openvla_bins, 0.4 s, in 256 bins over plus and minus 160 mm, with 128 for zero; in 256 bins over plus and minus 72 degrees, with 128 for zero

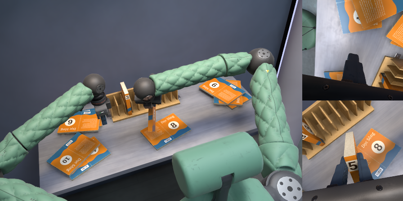R 0 16 1319, 13 30 95, 99 2 -14, 20. L -207 93 1266, 8 75 66, -31 -61 73, 0. Base. Camera 1067, -8 -75 -66

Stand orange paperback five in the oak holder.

119 120 142 175 95 106 32 129 128 128 128 128 128 0 128 128 128
